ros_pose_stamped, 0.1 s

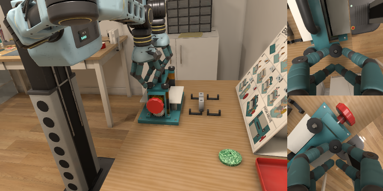R 353 -76 946, 0 0 -100, -67 -74 0, 21, tips 19 -18 131, 19 19 131, -19 8 128, -19 -9 128. L 371 100 946, 0 0 -100, -98 20 0, 21, tips 19 19 130, 19 -18 130, -19 -6 126, -19 6 126. Base. Camera 546 -757 1257, -26 85 -46, 96 24 -10
right_pose: {position: {x: 0.3526, y: -0.0757, z: 0.9457}, orientation: {x: 0.933, y: -0.361, z: -0.001, w: 0.002}}
right_gripper: {position: 0.0212}
right_thumb: {thumb_x: 0.0186, thumb_y: -0.0180, thumb_z: 0.1310}
right_index: {index_x: 0.0186, index_y: 0.0194, index_z: 0.1313}
right_middle: {middle_x: -0.0186, middle_y: 0.0084, middle_z: 0.1276}
right_ring: {ring_x: -0.0186, ring_y: -0.0093, ring_z: 0.1278}
left_pose: {position: {x: 0.3707, y: 0.1000, z: 0.9455}, orientation: {x: 0.634, y: -0.773, z: -0.002, w: 0.000}}
left_gripper: {position: 0.0211}
left_thumb: {thumb_x: 0.0188, thumb_y: 0.0195, thumb_z: 0.1303}
left_index: {index_x: 0.0186, index_y: -0.0178, index_z: 0.1304}
left_middle: {middle_x: -0.0186, middle_y: -0.0059, middle_z: 0.1264}
left_ring: {ring_x: -0.0186, ring_y: 0.0062, ring_z: 0.1264}
base: {forward: 0.0000, left: 0.0000, turn_left: 0.000}

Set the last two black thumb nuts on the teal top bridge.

right_pose: {position: {x: 0.3552, y: -0.0725, z: 0.9452}, orientation: {x: 0.892, y: -0.451, z: -0.002, w: 0.002}}
right_gripper: {position: 0.0198}
right_thumb: {thumb_x: 0.0186, thumb_y: -0.0190, thumb_z: 0.1310}
right_index: {index_x: 0.0186, index_y: 0.0204, index_z: 0.1313}
right_middle: {middle_x: -0.0186, middle_y: 0.0094, middle_z: 0.1276}
right_ring: {ring_x: -0.0186, ring_y: -0.0103, ring_z: 0.1278}
left_pose: {position: {x: 0.3746, y: 0.0992, z: 0.9450}, orientation: {x: 0.554, y: -0.833, z: -0.002, w: 0.000}}
left_gripper: {position: 0.0081}
left_thumb: {thumb_x: 0.0188, thumb_y: 0.0205, thumb_z: 0.1303}
left_index: {index_x: 0.0186, index_y: -0.0188, index_z: 0.1304}
left_middle: {middle_x: -0.0186, middle_y: -0.0069, middle_z: 0.1264}
left_ring: {ring_x: -0.0186, ring_y: 0.0071, ring_z: 0.1264}
base: {forward: 0.0001, left: 0.0001, turn_left: 0.000}
